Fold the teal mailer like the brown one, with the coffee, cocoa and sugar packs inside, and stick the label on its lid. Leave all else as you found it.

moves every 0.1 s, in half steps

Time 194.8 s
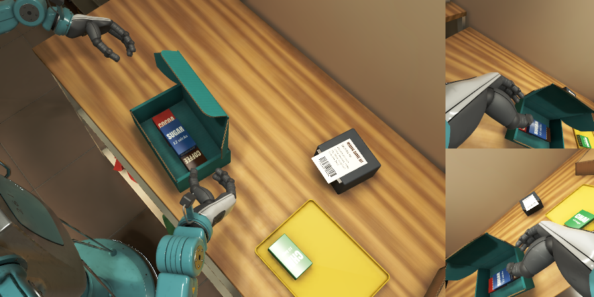C565 R488715339467533588586548514039t515519624i521574625m504574625e468698223 L435715419568533434452452427040t515481624i521425626m504426625e324689402

R484510480519494530500 L475508494464504495500
R484508480517494529500 L475510494466506496500
R486508480516496529500 L477508494468506494500
R493506486510498519500 L484504496478502497500
L495502497
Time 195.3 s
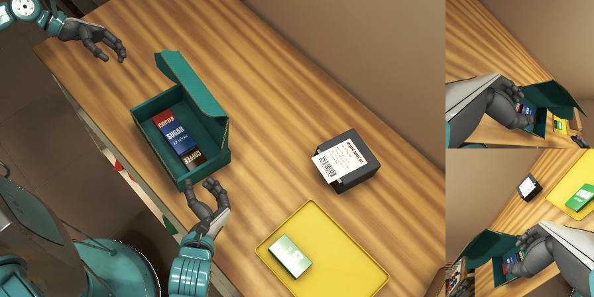C565 R484716335459513590574563525039t515519624i521574625m504574625e468691215 L429716418566512426448437443040t515481624i521425626m504426625e323691400

hold
hold
hold
Lt515495501i501490500m500495501
Lt540473493i503465495m500478503
Lt551452477i504446483m500452498
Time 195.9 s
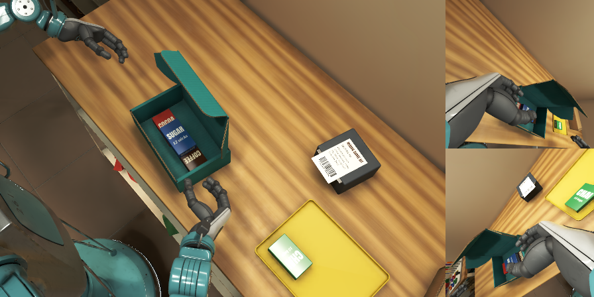C565 R484716335459513590574563524039t515519624i521574625m504574625e469691215 L429716418566513426448437443044t533474625i522412626m504418627e323691400

Lt536437460i504449476m500439485
Lt498437455i503470481m500452480
Lt486459470
Lt488481485i501492492m500489491
Lt495494494m500492492
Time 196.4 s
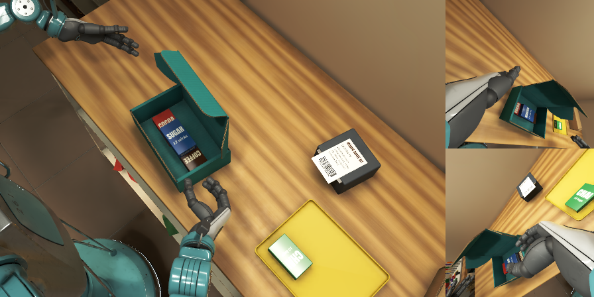C565 R484716335459513590574563524039t515519624i521574625m504574625e469691215 L429716418566513426448437442025t558398575i526361601m504354609e323691400

Ri501501500 Lt497498499m500493493
Rt515505501i501512501m500505501
Rt540527493i502534496m500522503 Lt499500501
Rt551548477i504555482m500548498
Rt536563461i504551475m500561485
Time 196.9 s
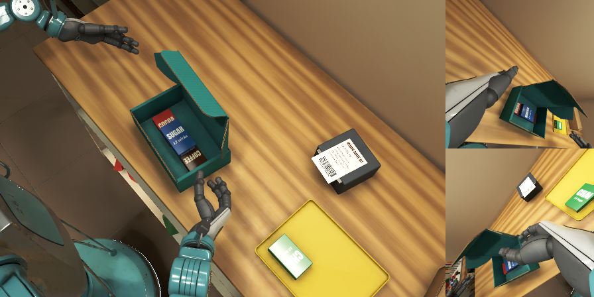C565 R484716335459513590574563524046t554542619i523608621m504598629e469691215 L429716418566513426448437442029t556396574i527357597m504347602e323691400

Rt501563454i503533478m500548480
Rt487540470i502514488
Rt485519486i501506493m501511491
Rt492506497m501508492
R500502506m500507493 L506502500
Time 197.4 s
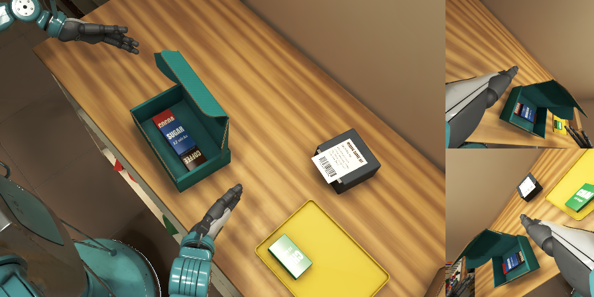C565 R484716335459513590574563524027t557603574i526642598m504649607e469691215 L429716418566513426448437442029t556396574i527357597m504347602e323691400

R512510542493504504500t498501501 L544510497500498508500
R527520581485508509500t499500500i500501500m500502498 L586518493498494518500
R534524603483508510500 L607522492497492522500
R532524605481508510500t497501500e522546625 L608524490497490520500
R525522599481508510500t498501500e521530621 L602522486499490520500
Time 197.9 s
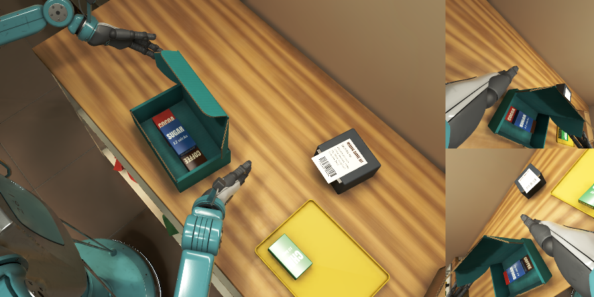C565 R491721355463520590570571513029t555604574i527644597m504653602e472703238 L450721416568520429460429442029t556396574i527357597m504347602e341693403

R520518592484508508500t498501500 L593520484500492518500
R504512573488506505500t501500500 L572514477499494512500
R488506555493504502500 L547508468500496506500
R476504539494506499500 L528504462503494505500
R469504533493508496500t501500500 L518502459507492506500
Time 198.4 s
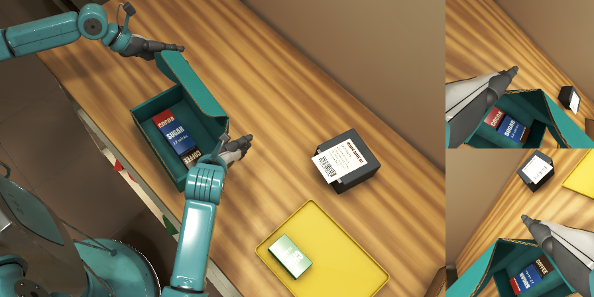C565 R492724372465527590567575503029t555604575i527644597m504653602e472707260 L466724410569527432470425440029t556396574i527357597m504347602e357693402

R467504533488512491500 L517504457513488507500
R468504531484514488500t501500500 L517506457518486511500
R470506528485516484500t499500500 L516506461521484507500
R474508522493516480500 L513508466521486499500e502516484
R475512510504510474500e470514505 L501514471520490486500
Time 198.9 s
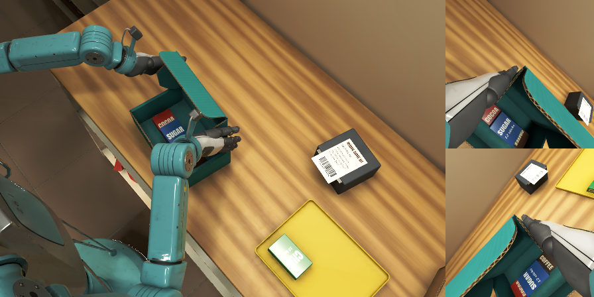C565 R485727380483541590575565485028t554605574i527644597m504653602e464711271 L471726400575540448484435426028t555395573i527357597m504347602e358696399

R471516501513502472500e468516478 L490518473520498476500
R468520494518498469500t501499502e463520466 L485520469521502472500
R468520494520498468500e457520465 L484522471522502470500t500502503
R468522494522496468500t501498503 L486524472522502468500
R470524495520496468500t500498504 L488526474522504468500t500502504
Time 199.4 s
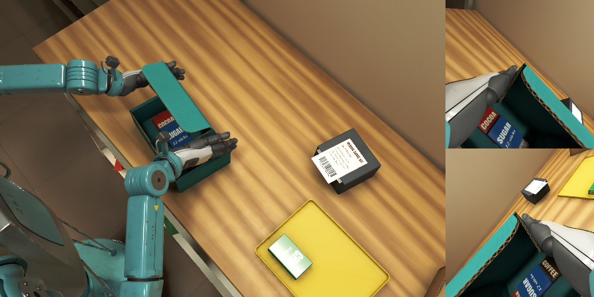C565 R480730377495529596589544492028t556605572i527644597m504653602e455715262 L466731397586529457472456415028t555395572i527357597m504347602e346705390

R470528495518496467500 L486528474522504470500
R472532495516496467500t499498504 L485532476525504473500t500503505
R473538493510496467500t500497504e445510488 L485538476528504478500
R473544491502494467500t499497505 L485544478531504485500t498502505
R476544488489494468500t498498505 L484546482533504498500t498503506
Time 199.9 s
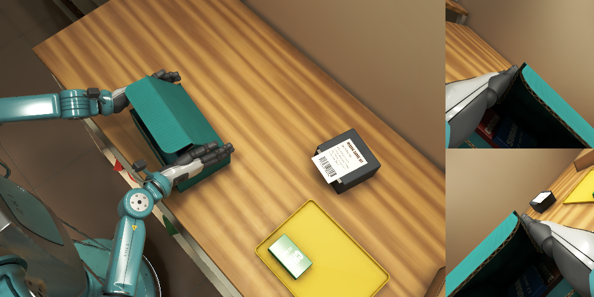C565 R476737374501518598598519496029t558604572i527644597m504653602e441718257 L461737395590518460464481409029t557396572i527357597m504347602e340713374

R476546488480496472500t499497505 L482548483535502509500
R478548488475496475500t498498505 L483550485532502514500t496502506
R480552489476496480500t497498505 L485552486529502515500
R478554490479496484500 L485554484522502512500
R477552492486496490500 L488552483515502508500
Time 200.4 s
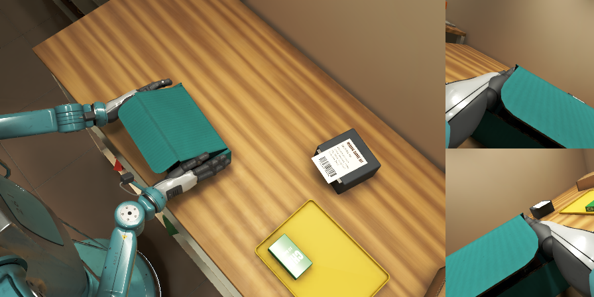C565 R472750367505533594600496496028t553605575i527644597m504653602e438719255 L454750394588534467463504407028t551395575i527357597m504347602e338716365

R482534500491496496500 L494536484509502506500
hold
R490506506 L504506491
Rt504497503
R493504504t505497503 L503504495t504504503
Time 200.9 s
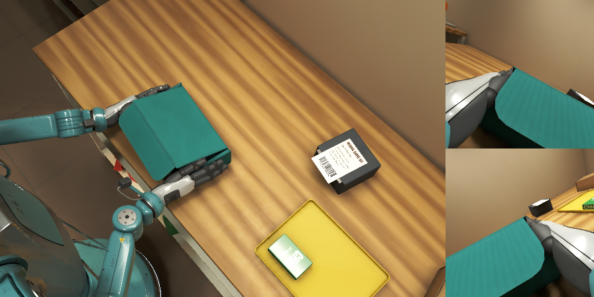C565 R471754366505535593600494497028t551605575i527644597m504653602e437719255 L453754393587536467463505407028t550395575i527357597m504347602e338717363

R504500491t506496503 L495498511t505504503
R515492473t506496503 L484486531t507504502
R520468460t505497501e518492451 L481460543t508504501
R519440455t502500498e523488442 L487434544500500502500t504500498
R516422459499500498500t499502497e524484444 L503424536492500506500t500498497
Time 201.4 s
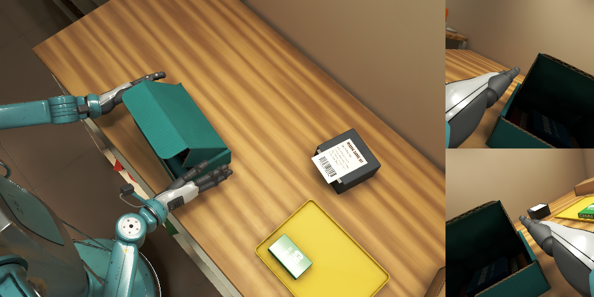C565 R474747359504537593600494498032t558601577i526644597m504653602e440717245 L450746400587537467462506407032t558399577i527357597m504347602e333713373

R513418464497498495500t498503497e529482451 L521428524485500511500t498497497
R507432479490496489500e532484469 L539440510478502515500
R502448492486492482500 L549452500471502517500e542450587
R497460503481490477500 L554456497468500519500e555450578
R496466507480488474500t501500500 L557456496468500521500e562452565
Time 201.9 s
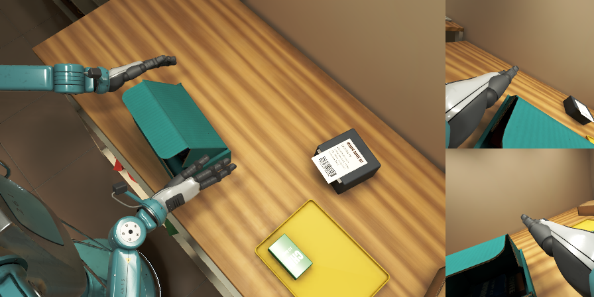C565 R475731354505546589598482504029t556604574i527644597m504653602e449714238 L460731402582540458463480409029t556396574i527357597m504347602e340701395

R496468509478488474500 L557456496468502521500
R496468509477488476500 L557456496468502519500
R494466509479488476500t499500500 L557454494468502519500
R494468507480488474500 L557456494468502521500
R494468509478488474500t498501500 L557456496468502521500
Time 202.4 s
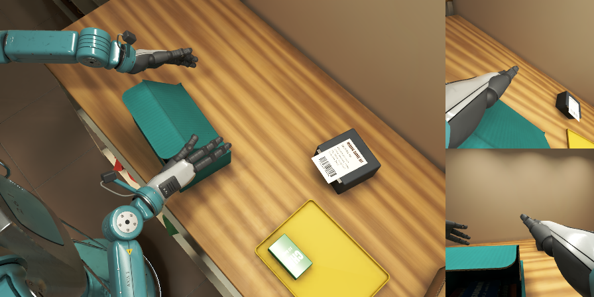C565 R474723356508561579590462520030t557603574i527644597m504653602e458712241 L475719400573540445469448420029t556396574i527357597m504347602e359689404

R496468509478488474500t499501500 L557456496468500519500
R494468509478488474500e540488522 L557456494468500519500
R494468509479488476500t499500500 L557456494468502521500
R494468509479488476500t501500500 L559456496468502519500
R494470509478488474500t499500500 L557458496468500519500
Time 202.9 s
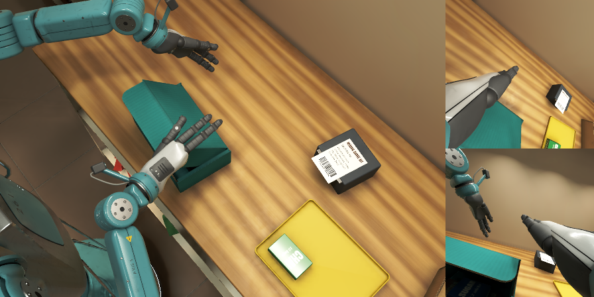C565 R473715358515572567578450536029t555604574i527644597m504653602e466709248 L488708398566536434479425438029t556396574i527357597m504347602e381678403

R493468511478488474500 L550468490470500519500
R493468511479488476500 L539482483475500517500
R494470509479488476500 L515520471485500511500
R494470509478488474500t501500500 L491556461493498504500
R491468510478488474500e529484540 L475582451
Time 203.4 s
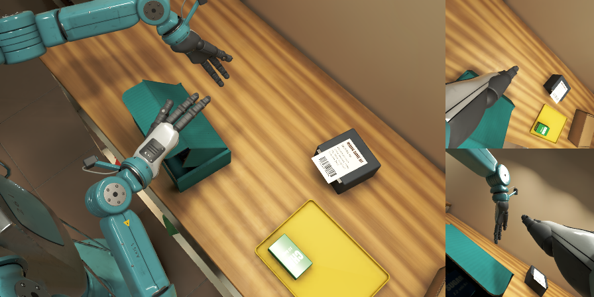C565 R472708360526580554561443555029t555604574i527644597m504653602e473707257 L497706392561530426490411456029t556396574i527357597m504347602e393674396

R492470508479488476500 L473582452500500500500
R497482505487492486500 L482554467
L493520486
R500500500500500500500
hold
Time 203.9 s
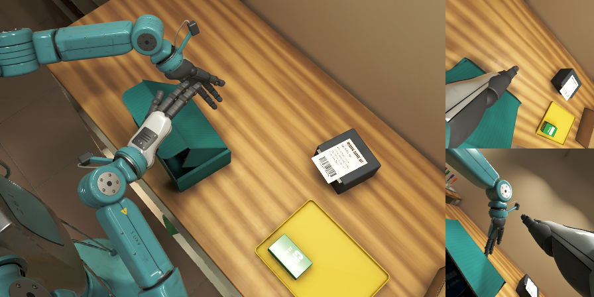C565 R471703361534582546549443566029t556604574i527644597m504653602e476704262 L493719384561529426490411456029t556396574i527357597m504347602e388682395

hold
hold
hold
L501498502
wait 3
Rt503498501i500498502
Rt517483510i498490510m500494506
